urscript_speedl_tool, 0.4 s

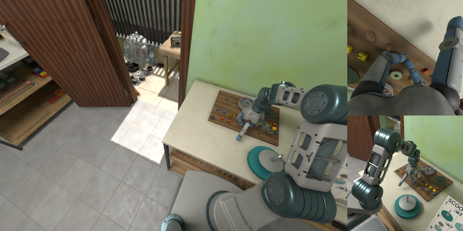R 431 705 409, 0 100 0, -83 0 56, 4, tips 0 -11 157, 119 0 143, 0 12 157, -117 0 144. Base. Camera 1543, 0 83 56, 100 0 0

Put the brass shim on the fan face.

speedl(in_tool([0.000, -0.001, -0.024, 0.00, 0.00, 0.00]), a=5)
rq_move(255)
set_thumb([0.000, 0.000, 0.000])
set_index([-0.012, 0.000, 0.009])
set_middle([0.000, 0.000, 0.000])
set_ring([0.012, 0.000, 0.008])
set_base([0.000, 0.000, 0.000])
